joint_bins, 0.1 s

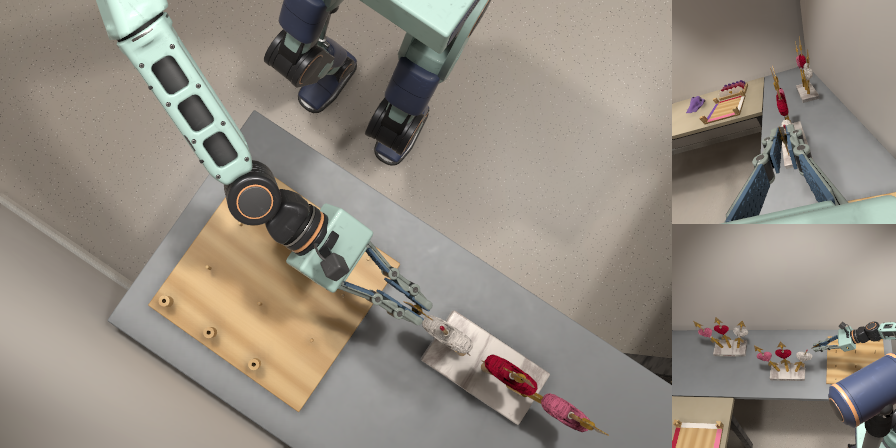R joints 39 65 67 118 21 20 73, 438 338 1027, -3 89 -45, 100 3 -1, 11. Torso joints 410. Base. Camera 516 261 2158, -10 -6 -99, -57 82 0

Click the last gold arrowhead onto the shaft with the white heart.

123 127 129 127 130 125 129 1 128 128 128 128
